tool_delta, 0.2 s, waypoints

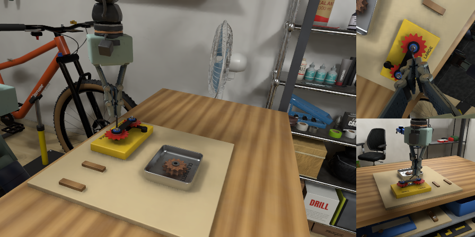R -140 258 604, 6 100 0, -91 5 -40, 2. Base. Camera 372, 4 41 91, 100 -10 0

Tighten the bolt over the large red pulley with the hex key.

R500496501500502517498 B500500500
